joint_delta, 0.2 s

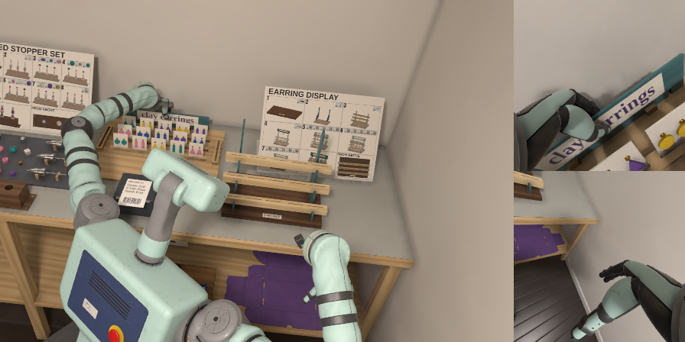R joints 134 121 -60 132 -126 147 -166, 358 -350 195, -23 13 -96, 84 -48 -26, 81, tips 13 -10 103, 18 89 104, 3 90 105. L joints 104 94 -84 68 103 -55 62, 691 566 49, 20 -16 -97, -78 -62 -6, 0, tips 13 -33 104, 18 -45 105, 4 -45 105. Torso joints 61. Base. Camera -275 -558 1089, 62 44 -65, 65 -75 11

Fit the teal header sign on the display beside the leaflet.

R500500500500500500500500 L511500507493508480496500t501487495i499507497m500505498 B500500500
